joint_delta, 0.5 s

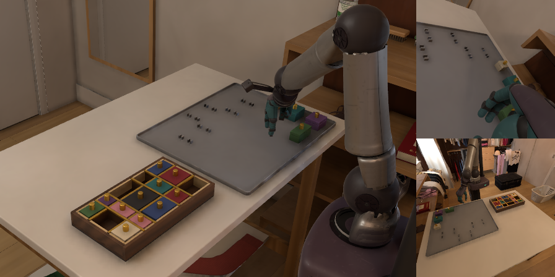R joints -6 15 -43 120 -24 17 51, 405 -271 102, 0 0 -100, 45 -89 0, 27, tips 15 26 125, 24 67 125, 7 68 126, -10 40 66, -21 39 60. Torso joints 585. Base. Camera -55 990 880, 39 -75 -53, -87 -50 6

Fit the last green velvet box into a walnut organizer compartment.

R825615636363658487326501t500500500i500500500m500501500l500500500 B500500500
